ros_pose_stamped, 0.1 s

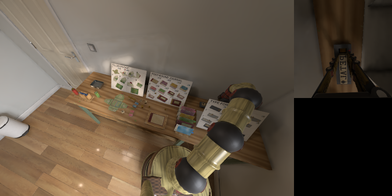R 592 -517 47, 3 0 -100, -96 29 -3, 29. Base. Camera 52 185 928, 58 1 -81, 1 -100 0
pose: {position: {x: 0.5916, y: -0.5167, z: 0.0473}, orientation: {x: -0.595, y: 0.804, z: -0.009, w: 0.010}}
gripper: {position: 0.0295}
base: {forward: 0.0000, left: 0.0000, turn_left: 0.000}

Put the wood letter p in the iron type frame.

pose: {position: {x: 0.5929, y: -0.5159, z: 0.0439}, orientation: {x: -0.595, y: 0.804, z: 0.001, w: 0.000}}
gripper: {position: 0.0257}
